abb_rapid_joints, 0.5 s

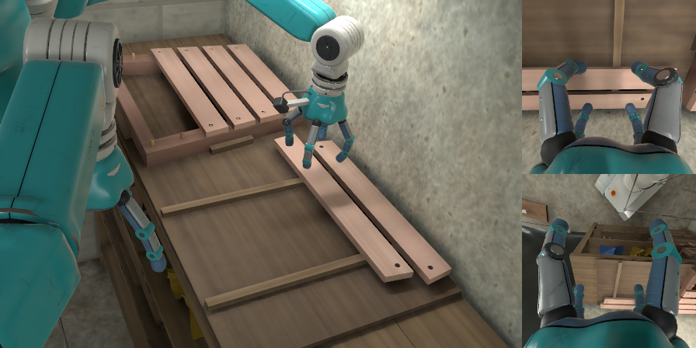R joints 92 21 -62 112 96 -100 20, 290 12 1060, 0 0 -100, 0 100 0, 126, tips 0 -73 123, 72 0 123, 0 72 123, -72 0 123. L joints 62 82 -75 87 95 -73 13, 449 507 910, -3 1 -100, -100 7 3, 82, tips 0 47 123, 48 0 123, 0 -48 123, -48 0 123. Torso joints 469. Base. Camera 543 -377 1508, -17 78 -60, 96 28 9
T_ROB_R: MoveAbsJ [92.0,21.0,-61.8,112.0,96.1,-99.5,19.5], vmax, fine, tool0;
T_ROB_R: g_MoveTo 126.1;
T_ROB_R: Set_thumb [0.0,-72.6,123.2];
T_ROB_R: Set_index [72.4,0.0,123.3];
T_ROB_R: Set_middle [0.0,72.4,123.3];
T_ROB_R: Set_ring [-72.4,0.0,123.3];
T_ROB_L: MoveAbsJ [61.9,82.5,-75.1,87.0,95.4,-73.4,13.4], vmax, fine, tool0;
T_ROB_L: g_MoveTo 82.0;
T_ROB_L: Set_thumb [0.0,47.4,122.8];
T_ROB_L: Set_index [47.8,0.0,123.3];
T_ROB_L: Set_middle [0.0,-48.0,123.3];
T_ROB_L: Set_ring [-48.1,0.0,123.1];
Set_torso [469.5];
Set_base [0.0,0.0,0.0];

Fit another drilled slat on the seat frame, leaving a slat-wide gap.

T_ROB_L: MoveAbsJ [63.2,69.3,-75.2,73.8,92.5,-73.9,13.3], vmax, fine, tool0;
T_ROB_L: g_MoveTo 82.4;
T_ROB_L: Set_thumb [0.0,47.2,122.8];
T_ROB_L: Set_index [48.1,0.0,123.2];
T_ROB_L: Set_middle [0.0,-48.6,123.2];
T_ROB_L: Set_ring [-48.3,0.0,123.0];
